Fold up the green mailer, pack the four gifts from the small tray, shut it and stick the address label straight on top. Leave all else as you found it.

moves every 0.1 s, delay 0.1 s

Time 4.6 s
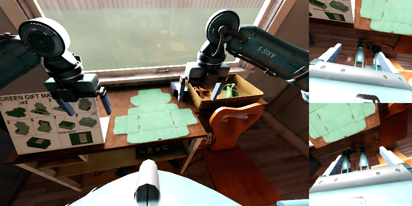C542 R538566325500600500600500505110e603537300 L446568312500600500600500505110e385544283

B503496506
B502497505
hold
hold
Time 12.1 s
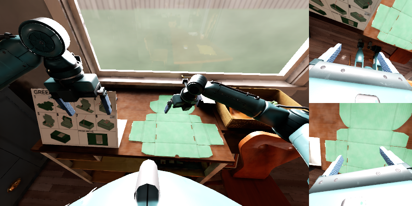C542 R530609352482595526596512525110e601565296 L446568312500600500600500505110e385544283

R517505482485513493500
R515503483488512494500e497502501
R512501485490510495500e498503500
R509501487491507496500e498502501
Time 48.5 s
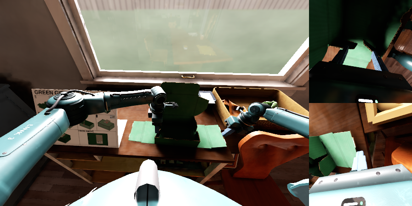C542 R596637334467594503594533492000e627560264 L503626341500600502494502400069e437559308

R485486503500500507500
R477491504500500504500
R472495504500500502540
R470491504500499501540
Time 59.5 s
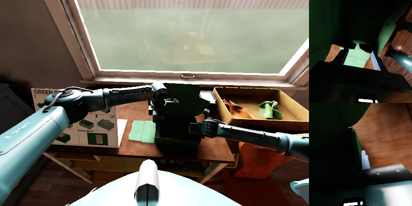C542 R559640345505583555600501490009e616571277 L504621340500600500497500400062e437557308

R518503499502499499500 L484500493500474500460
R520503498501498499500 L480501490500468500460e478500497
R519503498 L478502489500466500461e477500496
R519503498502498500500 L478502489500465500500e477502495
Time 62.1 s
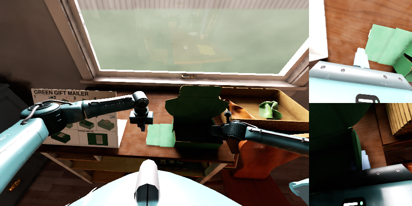C542 R583640342502583556600500495009e628560263 L483631338499600500600501496000e419565302

hold
R502504501 L500510503
R502505500 L500520506500501500500
R502506500 L500524505
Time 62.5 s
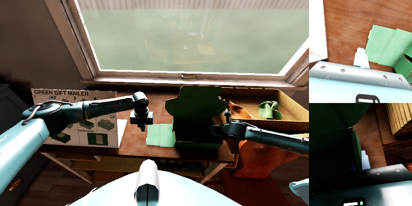C542 R583640342502583556600500496009e628560263 L483634339499600500600501496000e420565302

L501521503500501500500
R503507500 L501519501
L501518500
L500511500
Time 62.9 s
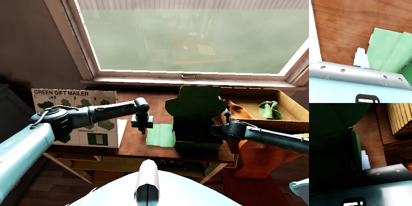C542 R583640342502583555600501496009e628560264 L483643340499600500600501495000e422570301

hold
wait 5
L507502500
L511501499
L512501499
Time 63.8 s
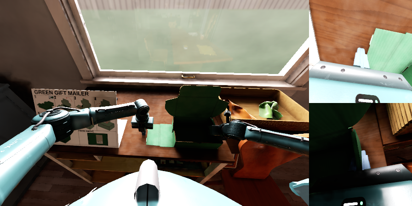C542 R583640342502583555600501496009e628560264 L483644340499600500600501495000e423571301

L506500500500500499500
L503495500500500492500
L502490500499500486500e477498494
L503487500499500482500
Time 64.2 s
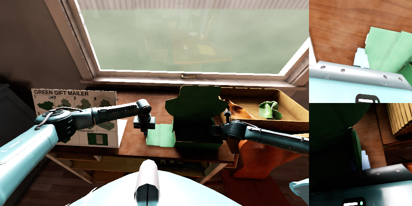C542 R583640342502583555600501496009e628560264 L486643339503600500600497495000e423571301

L504487500499500482500
L505488500499500482500
L507488500499500483500
L511486500499500487500
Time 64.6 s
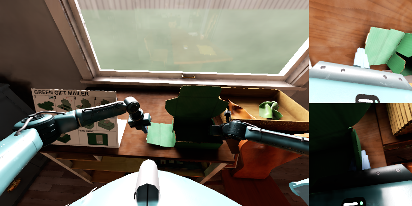C542 R584640342502583555600501496009e628560264 L487638339529596499596471496000e413572296

L516486499499500493500
R502507501 L523490499500501497500
L528494498500501499540
L529490498500500499540
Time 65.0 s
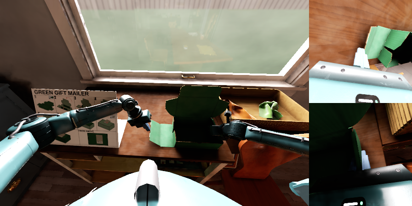C542 R584640342503583555600500496009e628560264 L493632339541591498591459496000e411573295

L527483499499500498540
L529481499499500494540
L534487499499500489537e512503503
L536498499499500487500
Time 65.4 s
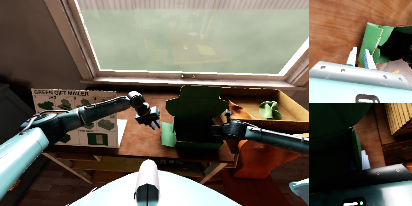C542 R584640342503583555600500496009e628560264 L504626339545589497589455496027e418573298

L536507499500500489500
L536509498500500493500
L535507499500500499500
L529505499500500506500
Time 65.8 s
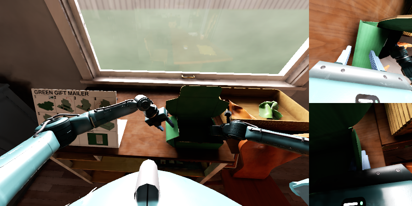C542 R584640342502583555600500496009e628560264 L519626338558581497581442496055e425577298

L522505500501500512500
L513506500501500516500
L506506500501500518500
L502506501501500519500
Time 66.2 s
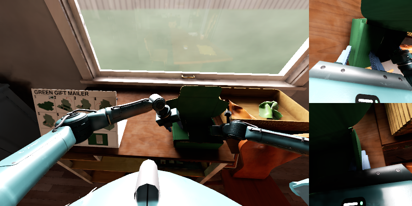C542 R584640342502583555600500496009e628560264 L529628337546589498589454496055e439574302

L501506501501500519500e532482506
L500506501501500519500
L500506501501500519500
L500506501501500518500
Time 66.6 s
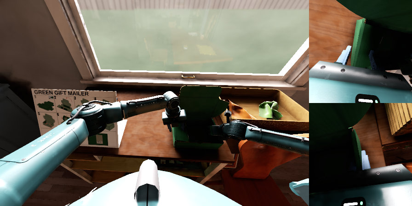C542 R584640342502583555600500496009e628560264 L530630337520598499598479495055e452567305

L500505501501500516500
L500503501501500510500
hold
L500502501
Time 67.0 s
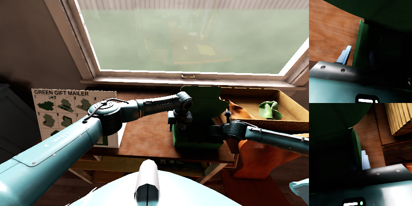C542 R584640342502583555600500496009e628560264 L529631337499600500600501495055e465564303

hold
L500502502501500500495
L500504504506500500500
L498507507512500499500
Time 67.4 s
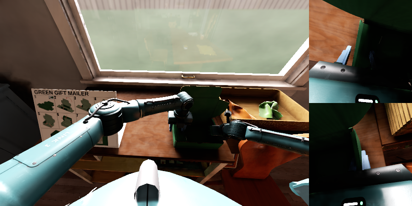C542 R584640342502583555600500496009e628560264 L530631337499600500600501495052e465564303

L498508509515500499500
L498508509516500499500
L498508509517500499500e490498503
L498508509517500499500
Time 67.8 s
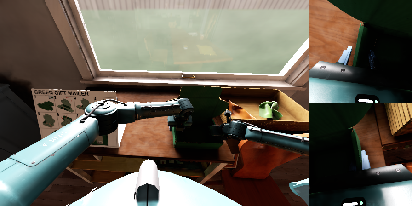C542 R584640342502583555600500496009e628560264 L529633340500598520600502495050e461564304

L498507509516500499500
L498506508516500499500
L498506508516501499500
L498506507514501499500
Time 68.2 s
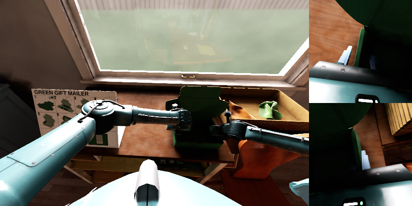C542 R584640342502583555600500496009e628560264 L528636344501590544600501496050e458564305

L495506505509500500500
L493505503505500500500
hold
L498502502500500501462
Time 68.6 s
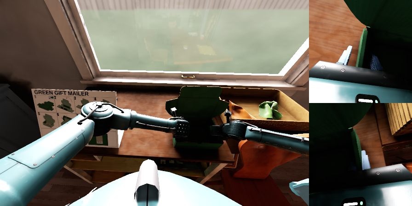C542 R584640342502583555600500496009e628560264 L527638346502582557600501495050e456566304

L499501501
L498501501
hold
L494501503500499501467
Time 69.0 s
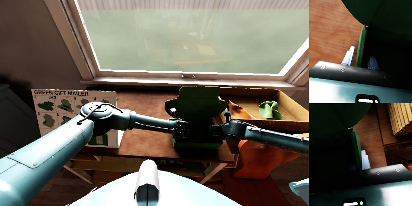C542 R583640342501583555600501497009e627560264 L527638345503582557600500494033e456566304

hold
L496502502
hold
hold
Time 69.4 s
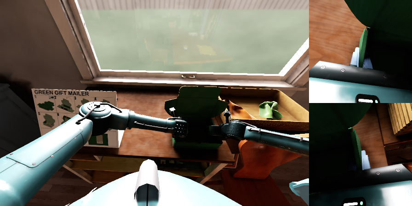C542 R583640342502583555600501496009e628561264 L526637346502582557600500496009e455566305

hold
L501508501500502500508
L502512501e503502499
L503517501
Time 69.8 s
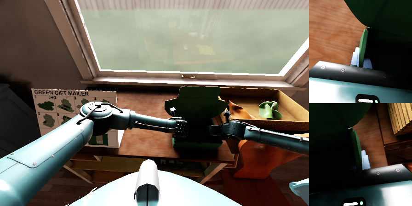C542 R583640343502583555600501496009e628561264 L526638346501582557600501496009e456566304

L504519501499503499500
L503516500499503499508
hold
hold
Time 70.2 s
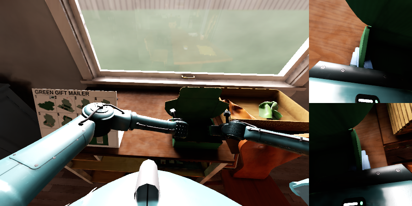C542 R583640343502583555600500496009e628561265 L526640347502582557600501496010e457567305

hold
R504511501503499499508
R504514501
R504517501
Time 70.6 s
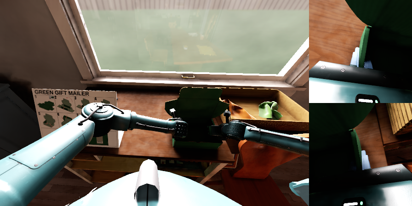C542 R583640343502583555600500496009e628561265 L526640346502583556600501495010e457567305

R504520501
R503520501502500500500
hold
hold
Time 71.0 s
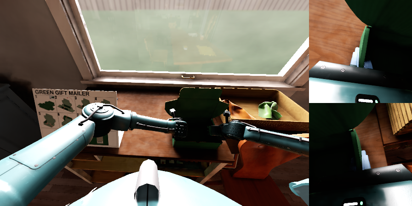C542 R583640343502583555600500496009e628561265 L526640347502583556600501495010e457567305

hold
hold
R504513501 L502507500501502500507
R502507501 L499503500
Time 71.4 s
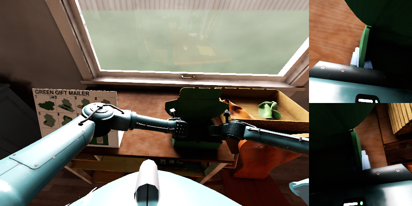C542 R583640343502583555600500496009e628561265 L526640347502583556600501495010e457567305

R496504499 L493502498
R489503498 L486502497
R484503497 L482502496
R484503497503500499519 L483503497501502499519
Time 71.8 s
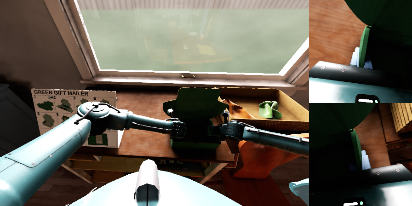C542 R579639341502583555600500496009e627561264 L522639345502583556600501495009e453566305

R490504498 L490503498
hold
hold
L499504500501501500500
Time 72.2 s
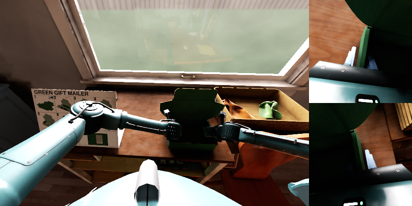C542 R576639340503583556600500496028e626563266 L519639344503583556600500494028e448566305

R501510499503500496500e497505503
R503514499504501493500e495508505
R503515498503501494500
R501516498
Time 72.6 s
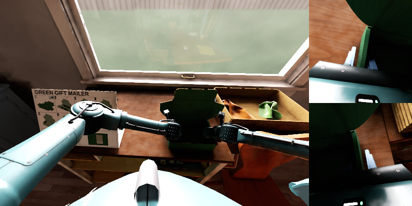C542 R577640341507581558600494496028e626564267 L519640344503582557600500494028e448566306

hold
hold
R500503497 L500489500
R500491497 L500473499501501500531e494483506
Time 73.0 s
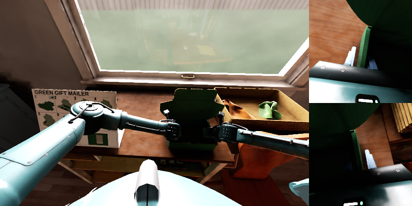C542 R577640341508582557600494496028e625564267 L519640344503582557600500494028e448566306

R501474499 L502457498500502500500e493473508
R501460499503500500514 L501452495498505501500e491469508
R500458496499500501500 L500458489492515503500
R499463493496501501500 L498469484486525506500
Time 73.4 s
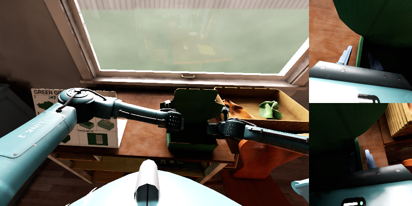C542 R577627339508581558600493495034e627559264 L519621342506584555599501488054e445556308

R499469490491501502500 L497475481483530507500
R499475486487500504500 L497478481483530507500
R499479484486500505500 L498483484485525506500
R498484485487501505500 L498488488489518504500
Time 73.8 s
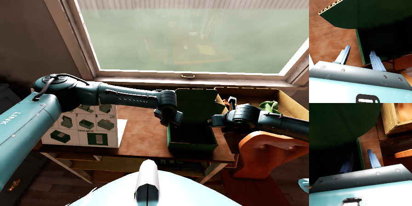C542 R577615333505589546600497495042e630553262 L517610334515595529585503448059e437546309

R498491491491501503500 L499494494494510502500
L499498498
R500500500
hold
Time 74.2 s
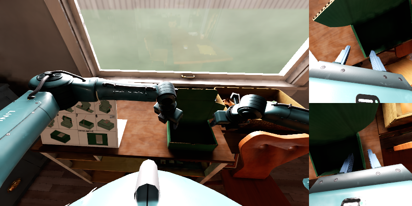C542 R576611330502593536600500495042e630550261 L517608332515597519578500437059e435544309

hold
hold
R500500499
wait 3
R500498500e500495500 L500498500e501496501
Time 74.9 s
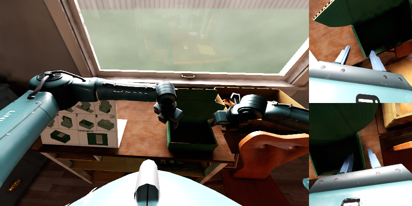C542 R576611330502593536600500495042e630550261 L517608332515597519578500438059e435544309

R500491500e500489500 L500491500e502489500
R500483500e500482500 L500483500e501482500
R499480499e500478500 L500479500e501479500
R500480500e500479500 L500480500e501479500
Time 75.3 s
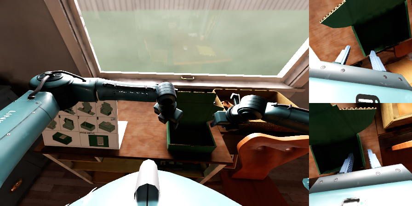C542 R576611330502593536600500495042e630551261 L517608332515597519578500438059e435545309

R500485500e500484500 L500485500e501484501
R500493500 L500493500
hold
hold
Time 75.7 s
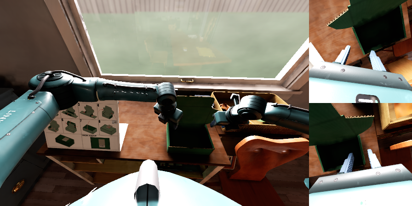C542 R576612330502593536600500495042e630550261 L517608332515597519578500438059e436544309

hold
hold
B500500499
B499504493
B497511481
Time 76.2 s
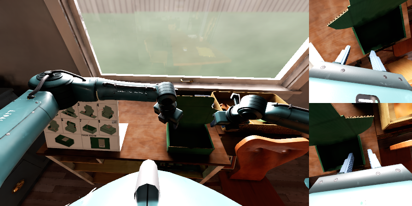C542 R576611330502593536600500495042e630550261 L517608332515597519578500437059e435544309

B496518467
B496524454
B495530445
B495533440
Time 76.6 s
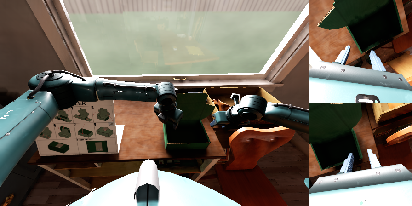C542 R576611330502593536600500495042e631550264 L517608332515597519578500438059e435544308

B494534438
B495533440
B495530445
B496525454
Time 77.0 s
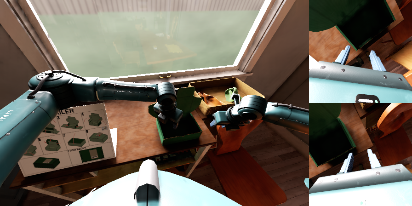C542 R576611330502593536600500495042e631550264 L517608332515597519578500438059e435544308

B496519464
B498512477
hold
B500500499
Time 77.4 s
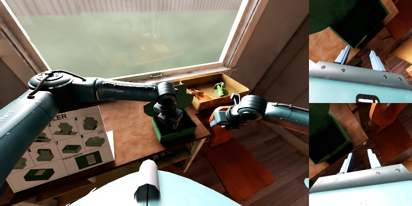C542 R576611330502593536600500495042e631550262 L517608332515597519578500438059e436544309

B500500500
B499501497
B499503495
B499504494
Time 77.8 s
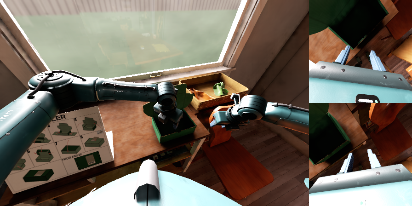C542 R576611330502593536600500495042e630550261 L517608332515597519578500437059e436544309

B500504493
B499504492
B499505491
B499506490
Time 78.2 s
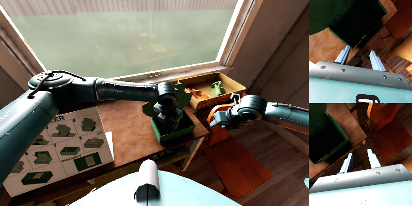C542 R576611330502593536600500495042e630550261 L517608332515597519578500438059e435544309

B499506488
B498506487
B498507487
B498508486
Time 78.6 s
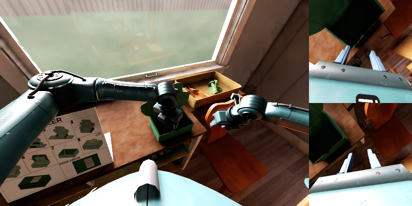C542 R576611330502593536600500495042e630550262 L517608332515597519578500438059e435544309

B499508485
B499508485
B498509484
B498509483
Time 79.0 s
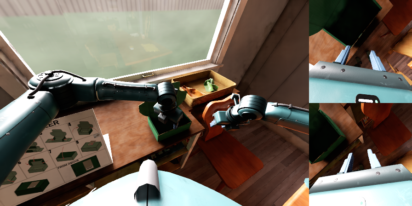C542 R576611330502593536600500495042e630550261 L517608332515597519578500438059e436544309

B498509483
B498509483
B498510482
B498510482
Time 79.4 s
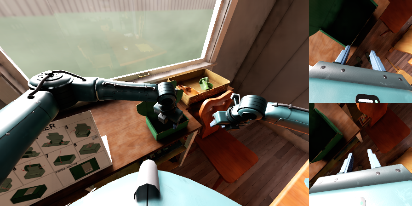C542 R576611330502593536600500495042e630550262 L517608332515597519578500438059e435544309

B498510482
B498510482
B498510482
B498509482
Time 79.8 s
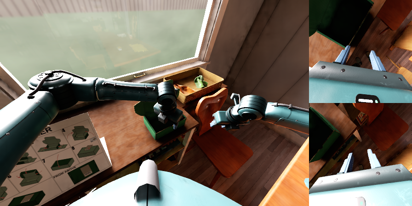C542 R576611330502593536600500495042e630550262 L517608332515597519578500438059e435544309

B498509482
B498509482
B498510483
B498509484
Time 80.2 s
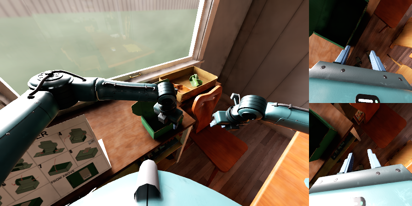C542 R576611330502593536600500495042e630550262 L517608332515597519578500438059e435544309

B498509484
B499508484
B499508485
B499507487
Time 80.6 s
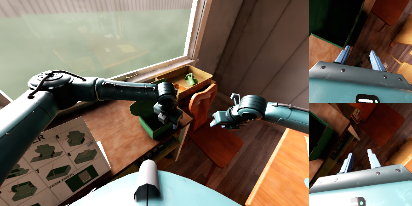C542 R576611330502593536600500495042e630550262 L517608332515597519578500438059e435544309

B498507487
B498507488
B499506489
B499505490
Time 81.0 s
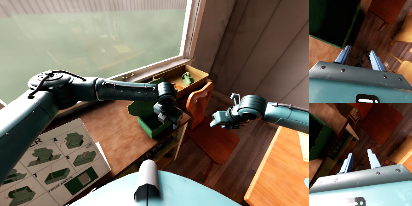C542 R576611330502593536600500495042e630550262 L517608332515597519578500438059e435544309

B499505491
B499504492
B499504493
B499503494
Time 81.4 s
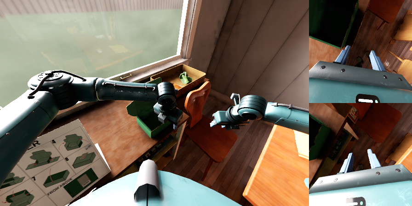C542 R576611330502593536600500495042e630550262 L517608332515597519578500438059e436544309

B500502496
B500501498
B500501499
hold
